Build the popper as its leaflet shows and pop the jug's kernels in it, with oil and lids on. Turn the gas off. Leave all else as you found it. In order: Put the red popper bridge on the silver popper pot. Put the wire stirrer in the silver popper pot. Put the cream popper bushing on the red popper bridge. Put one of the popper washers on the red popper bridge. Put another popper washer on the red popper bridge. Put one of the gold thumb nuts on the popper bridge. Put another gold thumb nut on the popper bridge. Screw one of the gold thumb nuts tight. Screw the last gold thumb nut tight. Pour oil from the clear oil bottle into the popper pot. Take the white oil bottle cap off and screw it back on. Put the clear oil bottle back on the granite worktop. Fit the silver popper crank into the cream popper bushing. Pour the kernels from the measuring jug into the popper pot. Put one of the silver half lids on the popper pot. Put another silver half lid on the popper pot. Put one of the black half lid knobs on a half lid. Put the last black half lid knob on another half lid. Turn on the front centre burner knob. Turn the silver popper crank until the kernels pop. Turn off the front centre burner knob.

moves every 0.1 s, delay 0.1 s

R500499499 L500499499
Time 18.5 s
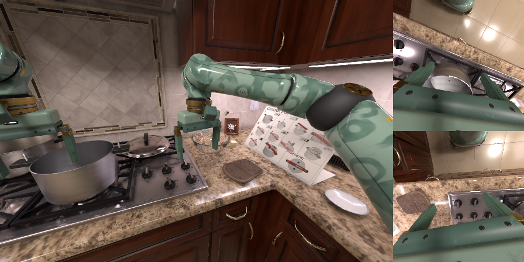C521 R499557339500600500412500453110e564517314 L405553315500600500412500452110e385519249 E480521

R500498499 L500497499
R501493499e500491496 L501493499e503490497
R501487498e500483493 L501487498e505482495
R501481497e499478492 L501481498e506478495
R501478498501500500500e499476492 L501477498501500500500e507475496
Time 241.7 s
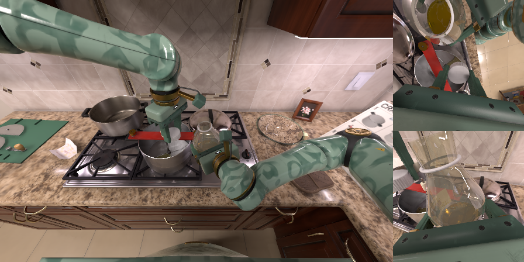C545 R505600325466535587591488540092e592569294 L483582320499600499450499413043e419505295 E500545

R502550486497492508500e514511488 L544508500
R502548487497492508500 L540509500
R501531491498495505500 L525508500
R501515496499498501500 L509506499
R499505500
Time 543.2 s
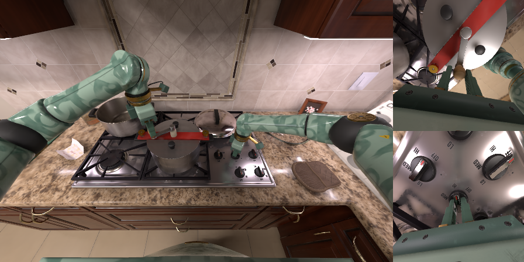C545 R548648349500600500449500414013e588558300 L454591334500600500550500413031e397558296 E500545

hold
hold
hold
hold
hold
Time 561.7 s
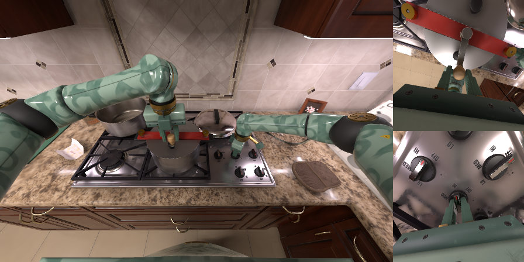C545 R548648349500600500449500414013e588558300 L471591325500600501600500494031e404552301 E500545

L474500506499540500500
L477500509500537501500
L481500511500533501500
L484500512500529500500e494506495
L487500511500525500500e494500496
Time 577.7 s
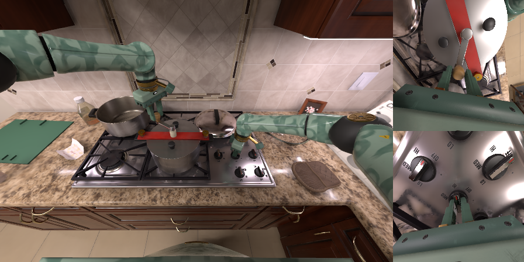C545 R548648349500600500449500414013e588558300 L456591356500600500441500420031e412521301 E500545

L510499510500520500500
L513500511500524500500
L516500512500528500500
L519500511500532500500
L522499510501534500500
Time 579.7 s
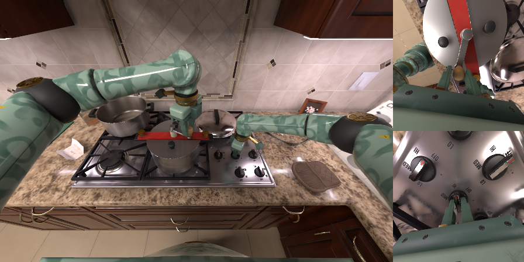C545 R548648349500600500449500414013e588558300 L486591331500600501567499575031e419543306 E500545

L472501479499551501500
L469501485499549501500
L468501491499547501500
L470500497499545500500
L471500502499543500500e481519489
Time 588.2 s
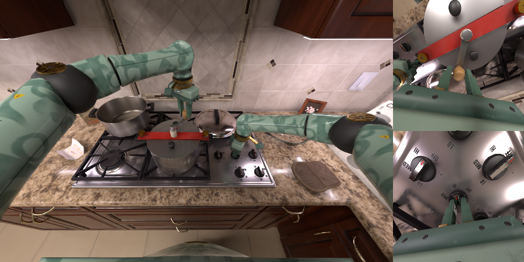C545 R548648349500600500449500414013e588558300 L487592357500600500436500577031e434535308 E500545

L516500466500554500500
L510500464500555500500
L502500463500555500500
L494500463499555500500
L487500465499554501500
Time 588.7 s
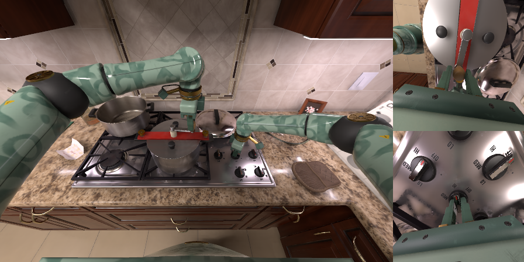C545 R548648349500600500449500414013e588558300 L490591338500600501532499595031e425540307 E500545

L481501468499553501500
L476501474499552500500
L471500479499551500500
L469500486499549501500
L468500491499548501500
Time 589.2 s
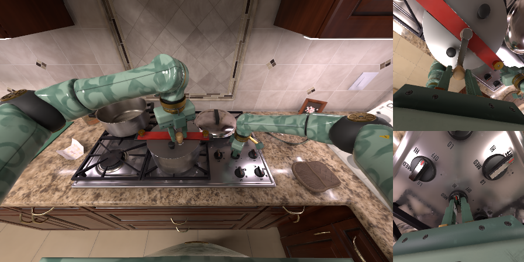C545 R548648349500600500449500414013e588558300 L477591325501600501596499528031e409548303 E500545

L469501497499545501500e478520489
L471501502499543501500
L474500506500539501500
L477500509500536500500
L481500511500533500500e490506494
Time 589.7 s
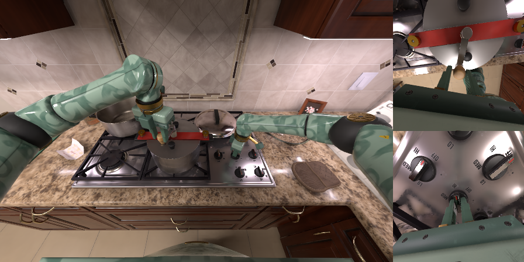C545 R548648349500600500449500414013e588558300 L462591327501600500588500453031e399557298 E500545

L484500512500530501500e494503496
L487499512500526501500e495499497
L490500511500522500500e497500498
L493500509500517500500e499502499
L495500508500514500500e499500500
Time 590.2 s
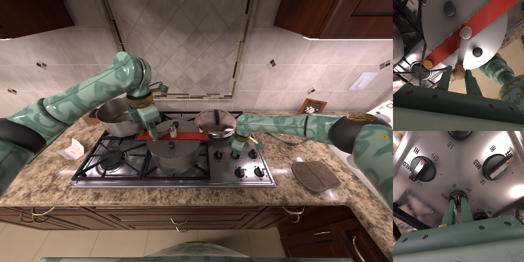C545 R548648349500600500449500414013e588558300 L455592333500600500558499419031e397558296 E500545

L497500505501510500500e499497500
L499500503501505500500e499497500
L501499500500500500500
L502499498500497500500
L503499496500492500500
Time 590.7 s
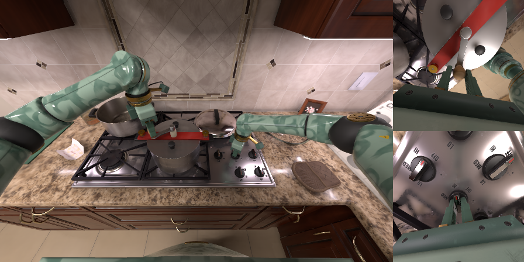C545 R548648349500600500449500414013e588558300 L455591334500600500552500415031e397557296 E500545

L505500493500488500500
L507500491500484500500
L510500490500480500500
L513499489500476501500
L516499487500472500500
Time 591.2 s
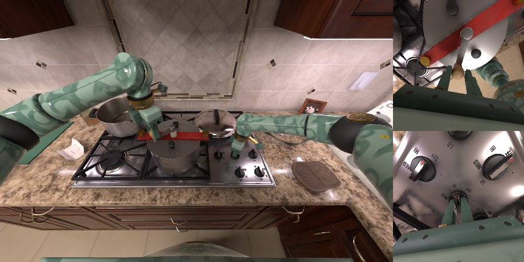C545 R548648349500600500449500414013e588558300 L459592329500600500577500436031e397553297 E500545

L519499488500469500500
L522500490499466500500
L526500493499462500500
L528500496500459500500
L531499500500456500500e525486511
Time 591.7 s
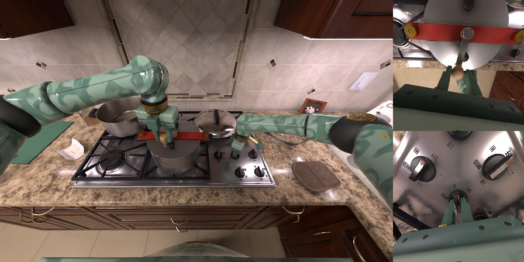C545 R548648349500600500449500414013e588558300 L471592325500600500600500496031e404545301 E500545

L532499505500453500500e528488511
L531499511500452500500e529491510
L530499517501450500500e529488508
L527500523501448500500
L523499529501447500500
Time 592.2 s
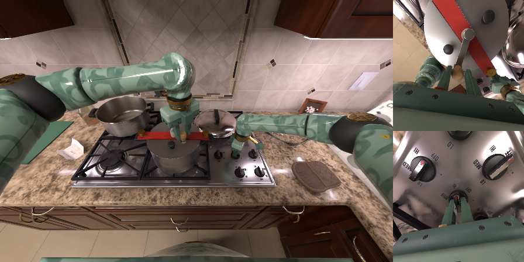C545 R548648349500600500449500414013e588558300 L487592332499600500564501577031e420538306 E500545

L517499533501446499500
L510499536501445499500
L502500538501445499500
L495499538501445500500
L487499535500445500500
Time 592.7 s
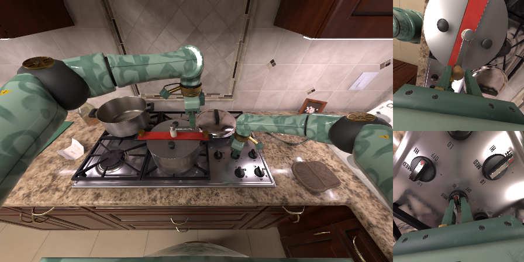C545 R548648349500600500449500414013e588558300 L490592350500600499469500595031e433532307 E500545

L480499532501446500500
L474500527501447500500
L472500520501449500500
L470500514500450500500
L468499509500453500500e483490497
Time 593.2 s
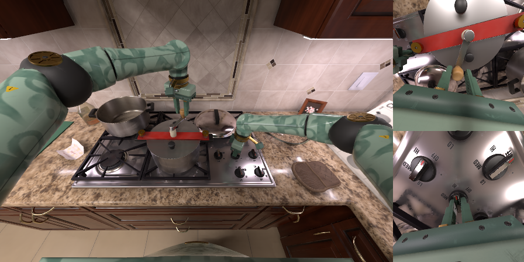C545 R548648349500600500449500414013e588558300 L477592363500600500404500528031e433530307 E500545

L469499503500455500500e480485495
L471499498500457500500e476489495
L474499494500460500500e473493494
L477500491500464500500e475493494
L480500489500467501500
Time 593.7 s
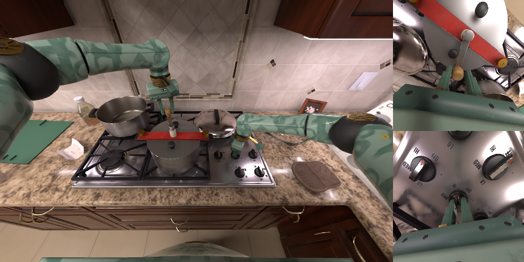C545 R548648349500600500449500414013e588558300 L462591362500600500412500453031e420525304 E500545

L484500488499470500500e480493493
L487500488499474500500e481496493
L490500488500478500500e484496494
L493499490500482500500
L495499492499486500500
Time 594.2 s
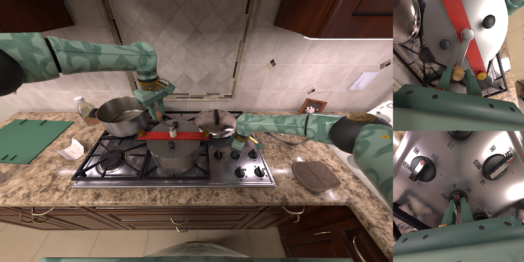C545 R548648349500600500449500414013e588558300 L456591356500600501441501419031e411521300 E500545

L497499494499491500500
L499500496500495500500
hold
hold
hold
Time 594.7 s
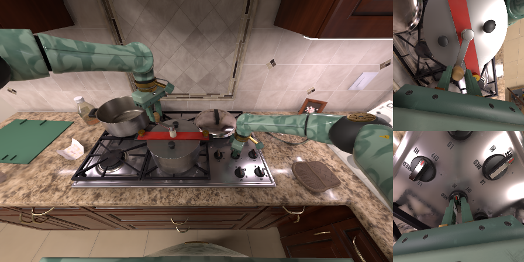C545 R548648349500600500449500414013e588558300 L454591354500600500450501414031e410520299 E500545

hold
hold
hold
hold
hold
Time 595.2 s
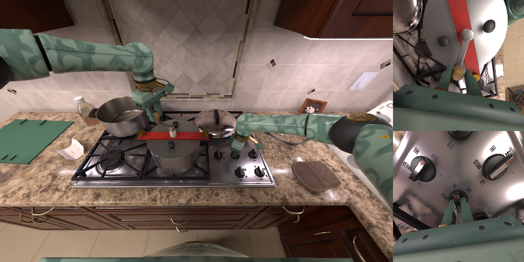C545 R548648349500600500449500414013e588558300 L454591354500600500449500414031e410520299 E500545

hold
hold
hold
L501499501500501500500
L502499502500504500500
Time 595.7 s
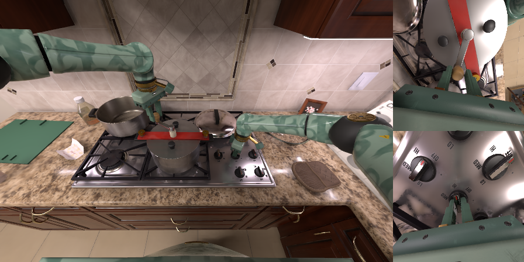C545 R548648349500600500449500414013e588558300 L454591354500600500449500414031e410520300 E500545

L503500504500508500500
L505500506500511501500
L508500509500516501500
L511499510500520500500
L513499511500524500500
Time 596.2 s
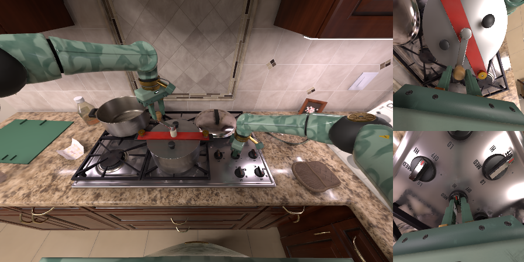C545 R548648349500600500449500414013e588558300 L457591358500600500429500429031e414524302 E500545

L516499512500528500500
L520500511500531500500
L523500510501534500500
L525500507501538500500
L528500504501541500500
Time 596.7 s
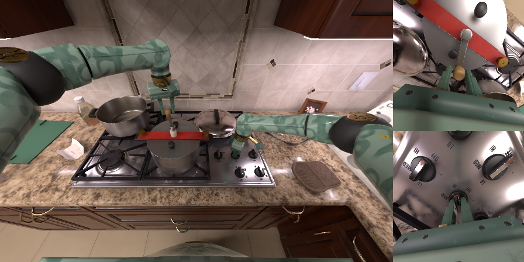C545 R548648349500600500449500414013e588558300 L468591364500600500402500482031e425530306 E500545

L531500499500544500500
L532500494500547500500e520506502
L532500488500549500500
L530500482501550500500
L527500476501552500500
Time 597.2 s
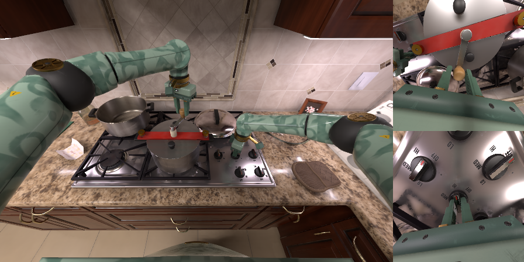C545 R548648349500600500449500414013e588558300 L484591359500600500423500563031e434534307 E500545

L522500471500553500500
L516500467499554500500
L510500464499554500500
L502500463500554500500
L494500463500554500500
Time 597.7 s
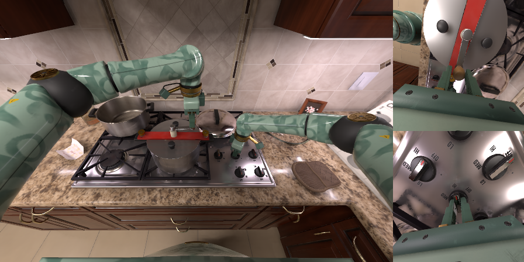C545 R548648349500600500449500414013e588558300 L491591342500600501512499599031e428539307 E500545

L486500465499554500500
L481500468499554501500
L476501474499553501500
L472501479499551501500
L469500486499549501500
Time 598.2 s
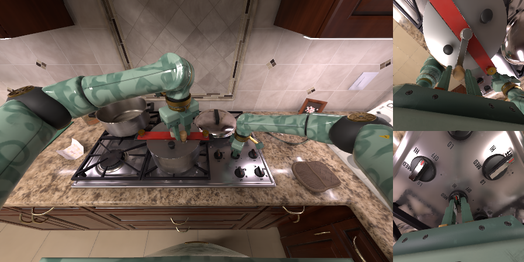C545 R548648349500600500449500414013e588558300 L481591327500600501590499545031e413547304 E500545

L468500491499548501500
L470500497499545501500
L471500502499542500500
L474500506499539500500
L477500509500536501500
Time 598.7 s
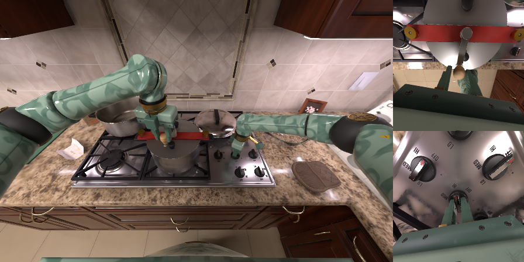C545 R548648349500600500449500414013e588558300 L465591326501600500594499465031e400555299 E500545

L481500511500533501500
L484500512500530500500e494506495
L487500511500526500500e494500496
L490500511501522500500e496499498
L493500509501518500500
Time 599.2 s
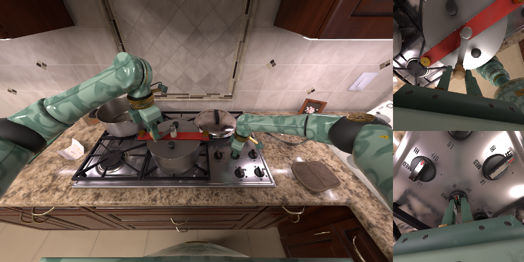C545 R548648349500600500449500414013e588558300 L456592332500600500563500422031e397558296 E500545

L495500508500514500500
L497499505500509501500
L499499503500505501500
L501500501500501500500e498495500
L502500498500497500500e496492499
